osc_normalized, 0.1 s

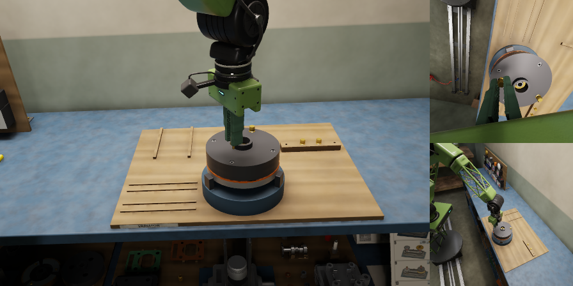R 753 -127 165, 0 1 -100, 49 87 1, 11. Base. Camera 218 -441 538, 71 48 -51, 54 -84 -4

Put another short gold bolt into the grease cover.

[-0.007, -0.002, -0.038, 0.001, 0.002, 0.011, 0.99, 0.000, 0.000, 0.000]
